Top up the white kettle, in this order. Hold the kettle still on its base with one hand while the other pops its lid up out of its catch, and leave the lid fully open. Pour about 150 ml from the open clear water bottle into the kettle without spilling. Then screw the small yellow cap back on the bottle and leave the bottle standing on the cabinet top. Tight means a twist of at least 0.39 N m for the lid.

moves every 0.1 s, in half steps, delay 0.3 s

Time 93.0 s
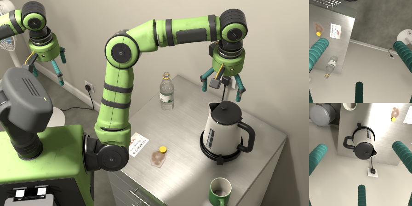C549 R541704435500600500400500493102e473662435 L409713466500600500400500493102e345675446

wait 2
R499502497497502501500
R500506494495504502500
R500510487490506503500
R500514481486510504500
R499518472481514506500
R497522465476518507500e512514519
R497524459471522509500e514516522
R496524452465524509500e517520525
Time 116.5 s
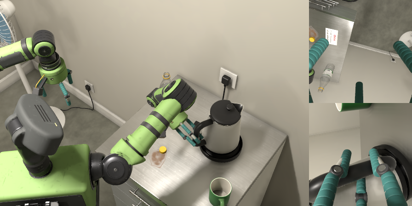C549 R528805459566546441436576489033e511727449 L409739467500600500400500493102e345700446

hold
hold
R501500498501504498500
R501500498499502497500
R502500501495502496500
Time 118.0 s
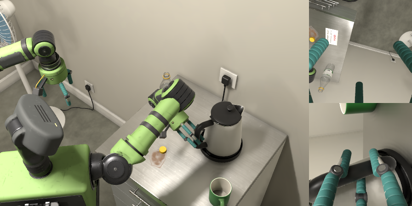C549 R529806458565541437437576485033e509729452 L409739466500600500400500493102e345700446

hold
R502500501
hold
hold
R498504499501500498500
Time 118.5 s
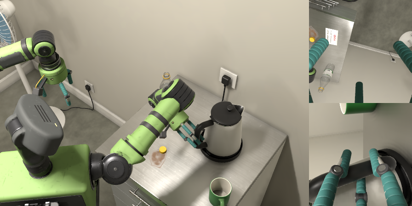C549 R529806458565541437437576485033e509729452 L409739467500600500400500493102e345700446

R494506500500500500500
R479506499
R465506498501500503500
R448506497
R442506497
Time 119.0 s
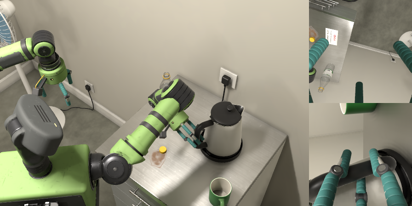C549 R529806458565541436437576485033e508730452 L409739466500600500400500493102e345700446

R438504495
R438504495
R438504495
R438504495
R436504495
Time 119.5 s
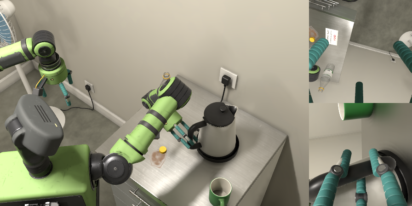C549 R520806458565541436438577486033e505729455 L409739466500600500400500493102e345700446

R441502494
R455500495499498502500
R475498498500498500500
hold
hold
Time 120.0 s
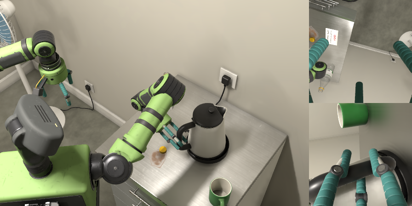C549 R510806457565541436438577486033e500729459 L409739466500600500400500493102e345700446

hold
hold
R496500499499500502516 L513514498493492491468
R493498502 L534530495486484485500
R478490515 L556552492476474472500
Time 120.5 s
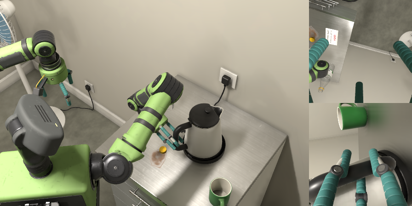C549 R508806457565541437438577486033e500729459 L410739466500600500400500493102e345700446

R462478535 L573566492470468466500
R440466557502492505500 L586576492466462458500
R425456573504484512500e458482517 L588578491462460457500
R429444575508472526500e477468498 L590578491463460455500
R448432571509464535500 L589576489463460455500
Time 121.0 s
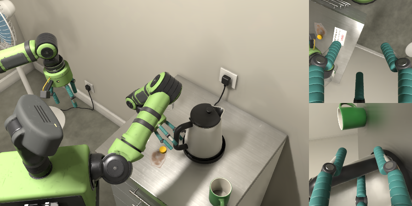C549 R505804460565542437437576485049e496728461 L418746465514598489403512479070e344706452

R476416563508458545500 L591576489463460455500e482572538
R500404559506454549500 L593576488463458455500
R522394557503454552500 L593576490463458455500
R539390552499454551500 L592576492463458455500
R555394543497456552500e561460411 L589576493463458455500
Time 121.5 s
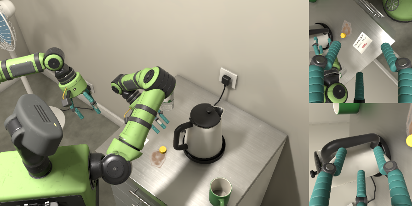C549 R494792474566558452427564475049e497719456 L435761464546585474418529450070e342720460

R568400535495456551500e553462409 L589576495463460455500
R581414524494458553500e549468409 L589576493463460455500
R591424513492458552500e543476413 L589576493463460455500
R601442502492458554500e539484418 L589576493463458455500
R611456492492458554500e535490425 L589576495463458455500
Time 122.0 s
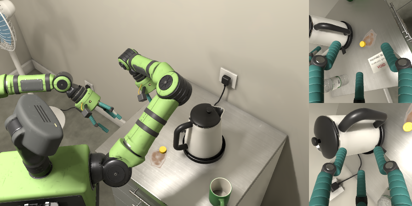C549 R503772483553579470420536452049e508711439 L453776462575560472445532423070e342737466

R620470483491460556500e537504437 L588576497463458455500
R623480475492462554500e531512454 L588576497463458455500
R609490473492468548500e527518471 L586576496465458456500
R589496476493474538500e515516486 L584574498464458458500
R557498484496482524500 L573564498469464462500
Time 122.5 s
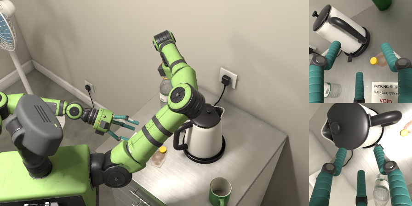C549 R523761482527593477429503430049e516710425 L470791461594529484477521405070e349762468

L556552498475470470500
L534534499
L517518500493488491500
hold
L502504501499498497500
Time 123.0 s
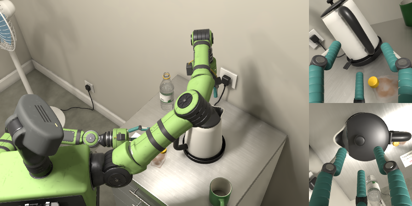C549 R537760479510597477441487421049e518712424 L485803460600503504504502400070e359794456

hold
hold
hold
hold
hold
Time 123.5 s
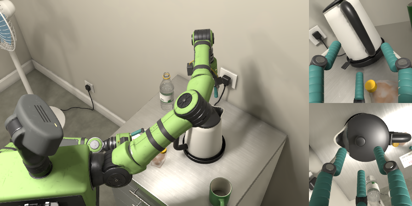C549 R537760479510597476441487421049e518712424 L486805460600500507507500400070e359797454

hold
Le504480514
Le505466523
Le508450532
L502500501e512446532
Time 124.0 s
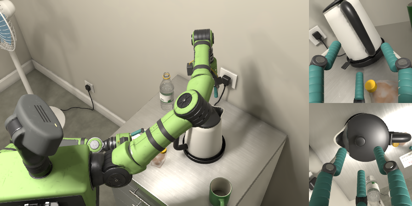C549 R537760479510597476441487421049e518712424 L486805461600500507507500400070e359797454

R501510496 L517498500e524456523
R503524491 L535498502498500499500e540476508
R506544483 L559498502
R510558478 L573500502497500501500
R511564476 L580502503497500501500
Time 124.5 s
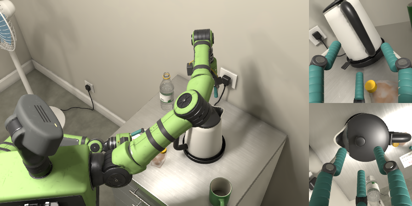C549 R537761478510597476441487421049e519713423 L487805461600500507507500400070e363789459

R509562480 L575502503
R505552485 L562502505e562504475
R501540490 L547500504e552492484
R500524494 L530500504
hold
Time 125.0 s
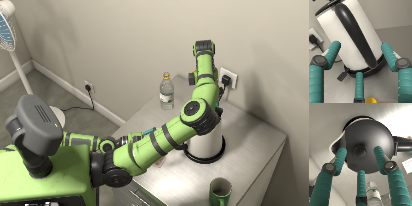C549 R539772475510597476441487421049e523718418 L501805461600500507507498400070e376791454

R501504498
L502500501
hold
hold
R500502500499500502460 L500500500500500500460
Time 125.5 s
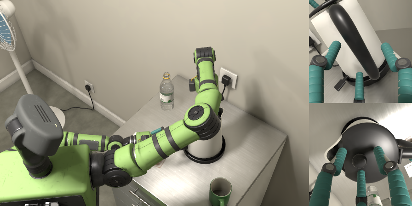C549 R539776473510597476441487421049e525720417 L506805461600500507507498400070e380790453

R500502500499500502460 L500500500500500500460
R500502500498500499460 L500500500500500500460
R501500498498500499464 L500500500500500500460
L500500500500500500490
L500500500500500500490
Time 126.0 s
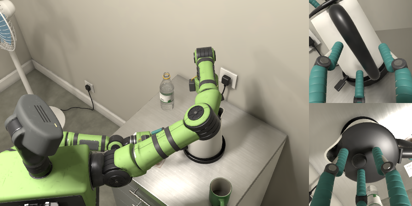C549 R539776473510597476441486421024e525720418 L506805461600500507507498400042e380790453

L500500500500500500490
hold
hold
hold
hold
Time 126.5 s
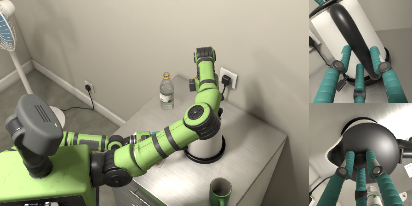C549 R539776474510597476441486421022e525720418 L506805461600500507507498400035e380790453

R497492497505500493500
R493484495508500484500
R487474493512500470500
R482466491517500464500e491466461
R476464489519500458500
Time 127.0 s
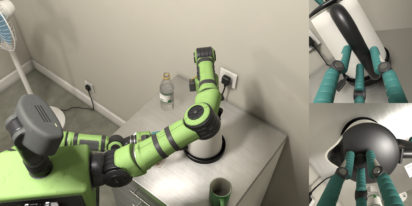C549 R539775473513596477440489421022e525720417 L506805461600500507507498400035e380790453

R470462488520500456500
R467464486520500456500
R465468486520500456500
R463472485520500456500 L502500501
R461476484520500456500
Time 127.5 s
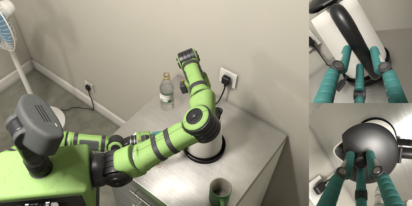C549 R536769472538592487441513421022e522712409 L506805461600499507507498400034e380790453

R459480484520500456500
R457484483519498458500
R455490482519500458500
R456494480519500458500
R456500480520500456500e462470542
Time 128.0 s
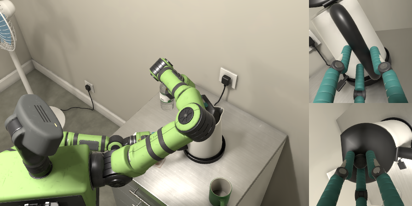C549 R529764469565576498449542425022e516704407 L506805461600499507507498400034e381790453

R458504481517500457500e470482555
R463506485515498463500e472490560
R470508488512498472500e474492555
Re482494534
R491506497503500492500
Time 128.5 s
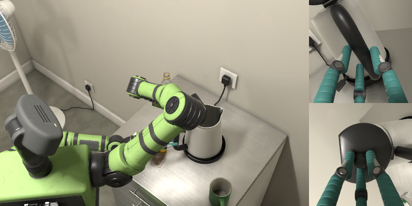C549 R521762466585551507466565432022e509698415 L506805461600500507507498400034e381790453

hold
hold
hold
hold
R498504499499500502530 L502500501499500502540
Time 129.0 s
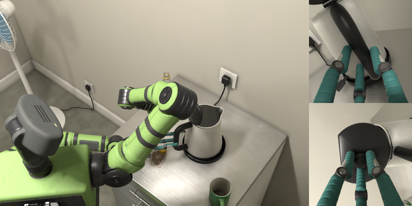C549 R518763465590542510474571435021e506697419 L505805461600499507507498400034e380790453

L502500501499500502540
R498502499 L502500501499500502540
L499502502500500500540
L499500502500500500524
hold
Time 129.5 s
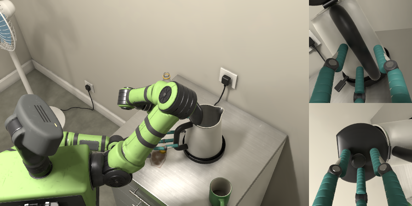C549 R518763464590543509473571434052e506697419 L506804461600500507507498400071e381790453

hold
L500502500
R487494500 L485502499
R463484496 L461502497e458512511
R436486488490498505500 L428500500500498500500e427502527
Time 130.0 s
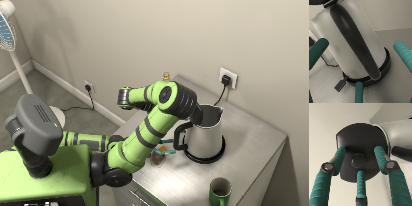C549 R518763464590543509473571435052e506697419 L506804461600500507507498400102e381789453

R414502478474498514500e469486527 L395500503499496502500
R406524471457496525500e491508539 L376500520500492506500
R412542467446496532500e503520546 L372504540499486510500
R422554468442494537500 L375506560498480512500
R432558472441492536500 L377508571497476514500
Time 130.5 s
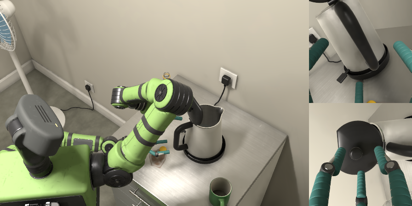C549 R509762463588546507471565430052e502695423 L495805462600500508508498400102e368788458

R434558477441490536500 L377508578497474516500
R436554482439490534500 L377506580498472516500
R445552489438488531500 L377508580498472516500e413430512
R456548497439486529500 L377508580498472516500
R470548506438484527500 L387506575497474516500
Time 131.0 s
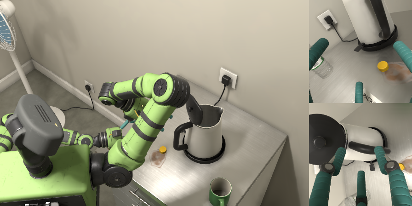C549 R494772457575565490465527410052e501699432 L471806473597509522522498403102e348776465

R481546512438484525500 L405506564497478514500
R491546518437482522500 L434504544
R503546522436482520500 L461502527498492506500
R515548529436482518500
R527550533435482515500
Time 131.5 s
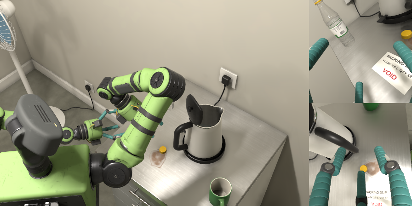C549 R486781457565569468473482406052e499706444 L449807487591519538539500408102e333765465

R536552536436482514500
R544554539435482511500
R544552537441482511500
R539544533451484508500
R530532523464488506500
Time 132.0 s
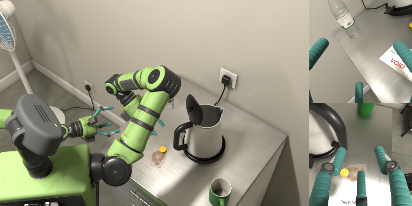C549 R491792464563556445489437423052e496719456 L445807490589521540541500409102e332764465

hold
hold
hold
R502500501
hold
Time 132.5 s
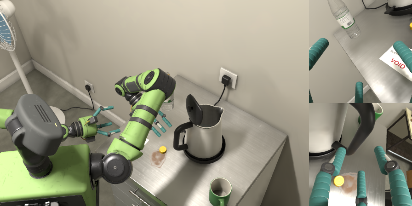C549 R496798468564544438497420440052e494728463 L446807490589521540541500409102e332764465

hold
R512508489
R522516478
R535526466500498500500
R542530460
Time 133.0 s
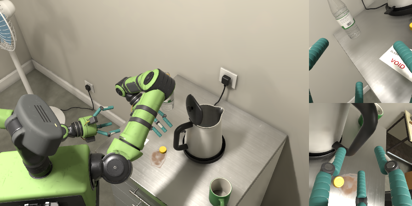C549 R497798469565544438497420440052e494728463 L446807490589521540541500409102e332764465

R544532458
R542528460
R535524466
R528518474
R518512485
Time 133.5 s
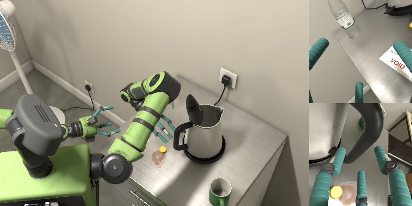C549 R503803462565544438498420440052e500729459 L446807490589521540541500409102e332764465

R509506493
hold
hold
hold
R500500500500500500460
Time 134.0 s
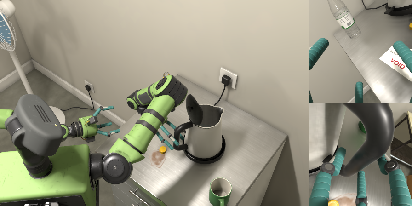C549 R508806458565544438498420440052e503730457 L446807490589521540541500409102e332764465

R500500500500500500460
R500500500500500500460
R500500500500500500460
hold
hold
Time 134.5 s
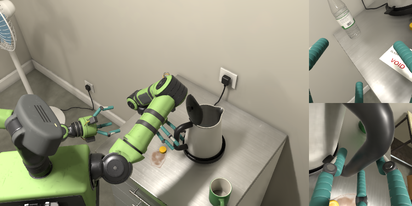C549 R508806458565544438498420440034e503730457 L446807490589521540541500409102e332764465

R504500499
R510502501
R525502502
R545504505
R561504507e516496484
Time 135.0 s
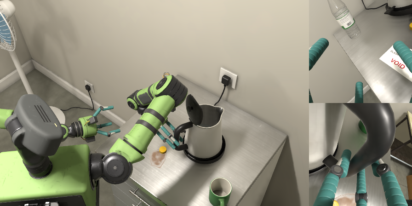C549 R508806458565544438498420441033e503730457 L445807490589521540541500409102e332764465

R571504508e512488485
R573504509e509486486
R575502509e511492487
R571504504501496498500
R565504495501488498500
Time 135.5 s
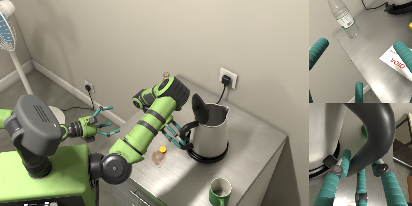C549 R516806459565544438498420441033e506729455 L445807490589521540541500409102e332764465

R555502483501478498500
R544502471501468498500
R536502464501460498500
R531502460501456498500
R531502460501456498500
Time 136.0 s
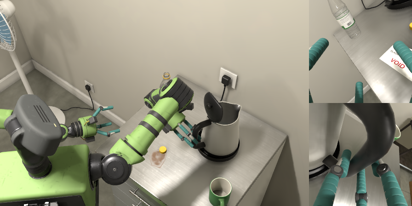C549 R529806458571544445504420441033e510727450 L445807490589521540541500409102e332764465

R533502461501456498500
R539502463500456500500
R542502466502456501500
R545502469502456501500
R545502474502456501500e517476451
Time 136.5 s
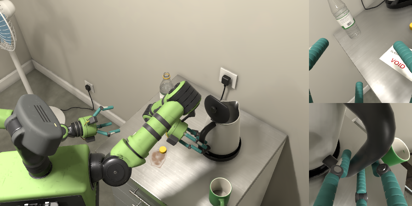C549 R535806451585543470522419445033e515723441 L445807490589521540541500409102e332764465

R547502476502456501500e513476451
R547502481502456501500e506474458
R550502484502456501500
R551502486502458501500
R555502489502458501500
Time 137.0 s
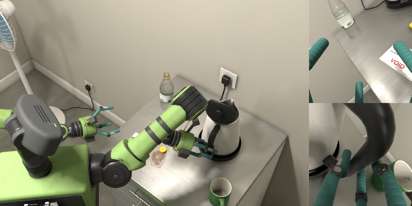C549 R542806446590544495537419453033e517717432 L445807490589521540541500409102e332764465

R553502493502458501500
R554502496502456501500
R555502500502456501500
R556502505502456501500
R554502508502458501500
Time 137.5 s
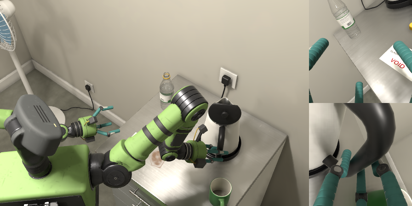C549 R552806443587544523549420467033e516712428 L445807490589521540541500409102e332764465

R554502510502458501500
R552502514502458501500
R550502515502456501500
R548502519502456501500
R548502521502456501500
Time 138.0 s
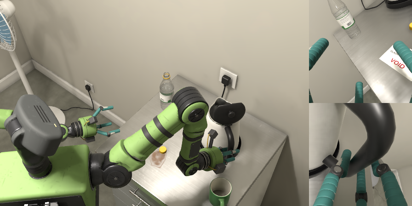C549 R563806444574544551558420486033e517712425 L445807490589521540541500409102e332764465

R546502525502456501500
R545502529500456500500
R544502532502456501500
R541502534502456501500
R539502535500456500500
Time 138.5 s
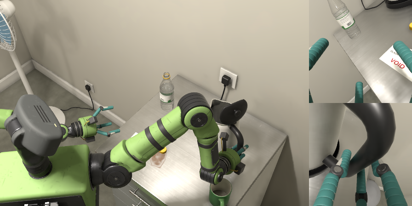C549 R571806448556544570559419503033e521715422 L445807490589521540541500409102e332764465

R532500535499460502500
R527500531499468502500
R520500522499478502500
hold
hold
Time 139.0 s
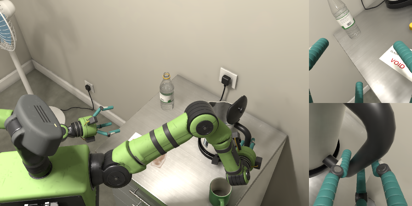C549 R579806454532544584555419521033e525722420 L445807490589521540541500409102e332764465

R501500504
hold
hold
R501500504502500501522
hold
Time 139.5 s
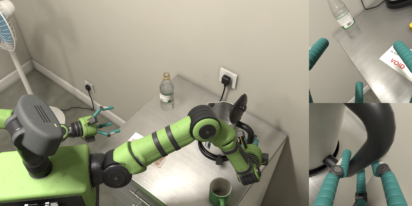C549 R580806456526544586554420525033e526724419 L445807490589521540541500409102e332764465

hold
hold
R496492486
R490482463e494488506
R471470439499496497500
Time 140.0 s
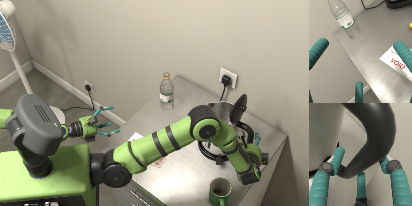C549 R580806456526543586554419524055e526724419 L446807490589521540541500409102e332764465

R446460419501492490500
R415462423504482478500
R385470441507474467500
R363482467509466461500
R351494490511464457500
